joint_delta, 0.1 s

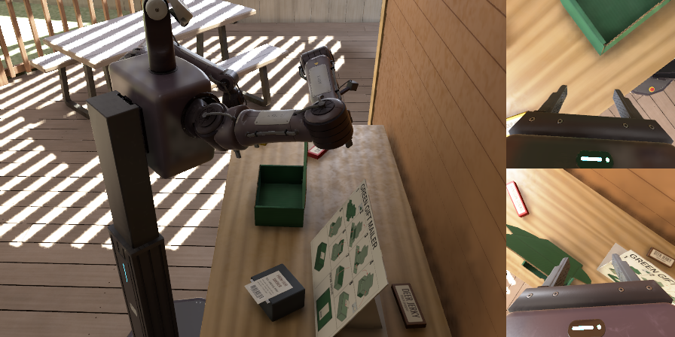R joints 129 66 -112 123 -83 4 148, 466 -278 1162, 34 -1 -94, -4 -100 0, 78. L joints 89 51 -117 104 -47 0 54, 460 175 903, 7 -28 -96, -100 -8 -5, 85. Torso joints 820. Base. Camera -539 -1164 1950, 50 66 -56, 78 -62 -2

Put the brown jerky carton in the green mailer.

R529535453485519493434500 L500499500500500499501500 B500500500
